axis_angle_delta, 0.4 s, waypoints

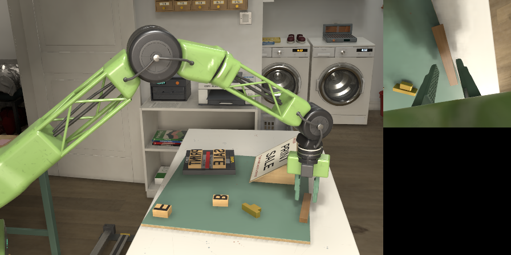R 999 -211 41, 0 1 -100, 74 -68 -1, 38. Base. Camera 284 -1084 651, 37 87 -33, 92 -40 -3

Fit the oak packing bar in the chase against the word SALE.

position: 0.1 0.0 -0.3; rotation: -0.85 -0.47 0.23 0.2
